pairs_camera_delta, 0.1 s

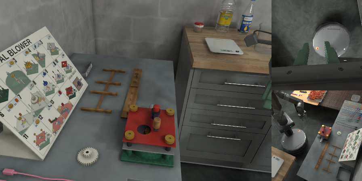R 347 23 535, -3 83 56, 46 -48 75, 34. Base. Camera 514, 3 -83 -55

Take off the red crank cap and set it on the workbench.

position x=+2 y=+0 z=-1 rotation rx=+0.0 ry=+0.0 rz=+0.1 | base forward=+17 left=+8 turn_left=+0.0
